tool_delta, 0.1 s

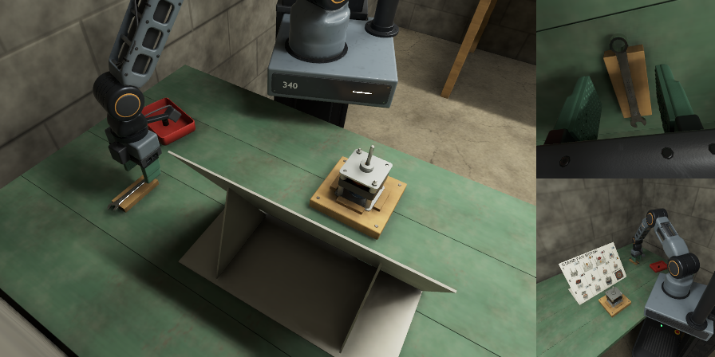R -266 610 577, -1 100 -1, 82 0 -57, 52. Base. Camera 1465, 1 74 67, 100 -1 0

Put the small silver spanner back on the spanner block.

R508501459500500500518 B500500500
